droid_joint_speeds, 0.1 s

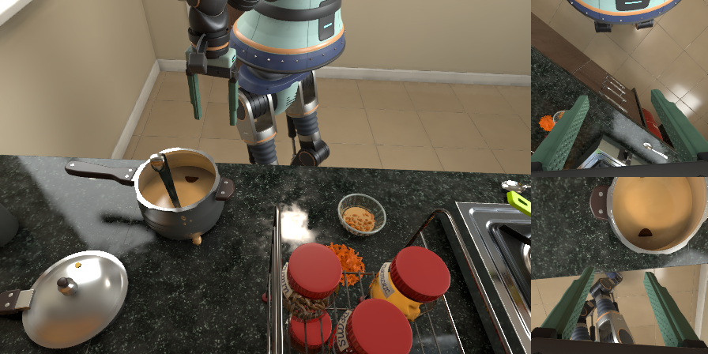R joints 54 123 -51 126 -74 83 65, 232 -477 1067, 3 -5 -100, -83 -56 0, 64. L joints 137 5 -88 87 -43 97 -94, 282 -41 1258, 0 0 -100, 0 100 0, 80. Torso joints 391. Camera 660 -771 1480, -44 47 -76, 70 72 4

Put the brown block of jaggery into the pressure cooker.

done
